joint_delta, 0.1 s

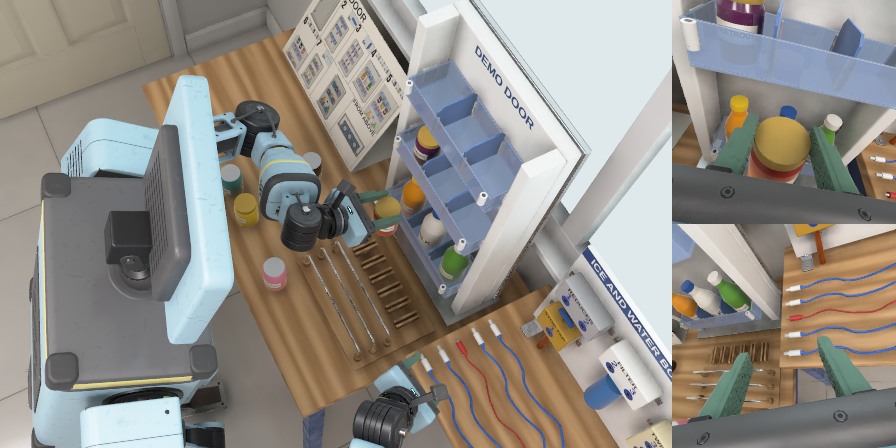R joints 98 60 -79 121 65 -49 44, 533 -176 306, 58 47 -66, 47 -86 -21, 65. L joints 74 33 -65 128 -4 -106 74, 533 172 314, 89 25 -37, 26 -96 0, 50. Torso joints 461. Base. Camera 253 -499 1712, 11 42 -90, 98 -18 4

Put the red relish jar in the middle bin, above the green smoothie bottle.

R501501501501501500500500 L552447519473546501458490 B500500500
